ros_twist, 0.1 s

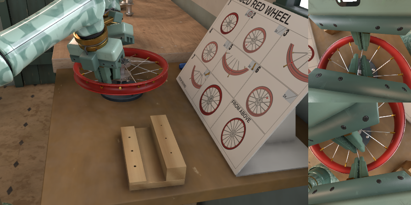R 540 131 75, 3 34 -94, 100 -8 1, 2. L 546 169 77, 21 -44 -87, -95 12 -29, 10. Base. Camera 806 -489 406, -19 84 -50, 97 24 3

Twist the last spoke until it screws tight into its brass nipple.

right_twist: {linear: {x: 0.000, y: 0.000, z: 0.000}, angular: {x: 0.00, y: 0.00, z: 0.00}}
right_gripper: {position: 0.000}
left_twist: {linear: {x: 0.001, y: -0.002, z: 0.001}, angular: {x: 0.18, y: 2.09, z: 0.45}}
left_gripper: {position: 0.010}
cmd_vel: {linear: {x: 0.000, y: 0.000}, angular: {z: 0.00}}
